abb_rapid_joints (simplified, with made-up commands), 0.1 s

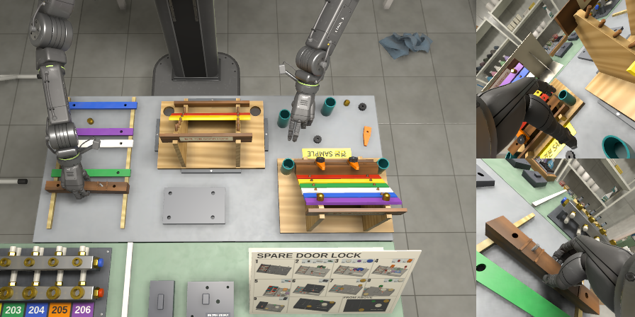R joints 47 24 -47 48 36 -43 19, 671 -261 43, -1 1 -100, 100 -1 -1, 24, tips 14 20 105, 18 56 105, 4 56 105, -8 34 56, -18 33 50. L joints 90 76 -120 104 47 -23 46, 513 371 152, 10 0 -100, -98 20 -10, 81, tips 13 11 103, 20 -89 104, 6 -90 105, -8 -33 56, -18 -33 50. Torso joints 822. Base. Camera 1010 196 1246, -34 1 -94, 1 100 0
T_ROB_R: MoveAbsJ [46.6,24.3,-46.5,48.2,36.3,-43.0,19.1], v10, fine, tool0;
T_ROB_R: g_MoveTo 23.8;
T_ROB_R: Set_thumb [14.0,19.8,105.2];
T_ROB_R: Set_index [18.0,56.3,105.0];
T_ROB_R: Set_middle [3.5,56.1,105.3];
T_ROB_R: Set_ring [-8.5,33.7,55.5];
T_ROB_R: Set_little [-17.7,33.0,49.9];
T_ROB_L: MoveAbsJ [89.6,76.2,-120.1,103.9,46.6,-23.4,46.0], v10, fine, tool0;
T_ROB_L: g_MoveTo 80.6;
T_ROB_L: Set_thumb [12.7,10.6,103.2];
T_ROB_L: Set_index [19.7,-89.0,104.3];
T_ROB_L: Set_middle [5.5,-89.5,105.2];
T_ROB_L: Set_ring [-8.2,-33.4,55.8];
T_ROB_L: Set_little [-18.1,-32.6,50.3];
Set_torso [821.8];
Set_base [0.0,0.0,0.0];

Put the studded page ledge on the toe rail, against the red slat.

T_ROB_R: MoveAbsJ [46.6,24.3,-46.5,48.2,36.2,-43.0,19.1], v10, fine, tool0;
T_ROB_R: g_MoveTo 9.2;
T_ROB_R: Set_thumb [14.9,36.0,100.6];
T_ROB_R: Set_index [17.0,46.8,103.2];
T_ROB_R: Set_middle [3.8,46.8,102.5];
T_ROB_R: Set_ring [-8.5,33.7,55.2];
T_ROB_R: Set_little [-17.8,33.0,49.8];
T_ROB_L: Set_thumb [12.6,10.3,103.3];
T_ROB_L: Set_index [19.7,-89.0,104.2];
T_ROB_L: Set_ring [-8.3,-33.4,55.6];
T_ROB_L: Set_little [-18.0,-32.6,50.3];
